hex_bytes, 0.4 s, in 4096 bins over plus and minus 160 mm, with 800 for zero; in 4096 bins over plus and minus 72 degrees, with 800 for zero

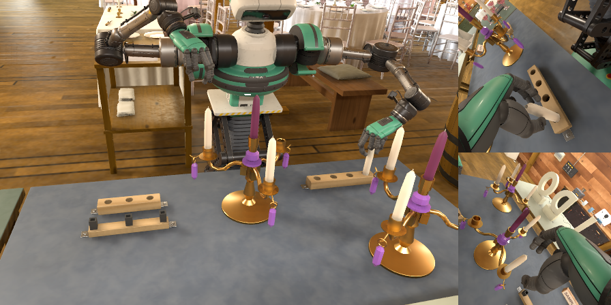R -72 327 1019, 12 99 -12, 70 -17 -70, 50, tips 15 14 125, 24 79 126, 6 79 125, -10 40 66, -21 39 59. L 509 592 1107, 0 100 1, 98 0 18, 29, tips 15 -24 124, 24 -67 125, 6 -69 125, -10 -40 66, -21 -39 60. Base. Camera 716, 2 49 87, 100 -4 0

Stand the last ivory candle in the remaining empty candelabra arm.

8008008008008008007A18008008008008008008008008008008008008008008007F8804811800800800D328027BC801800853801800843800800800800800800800800800800
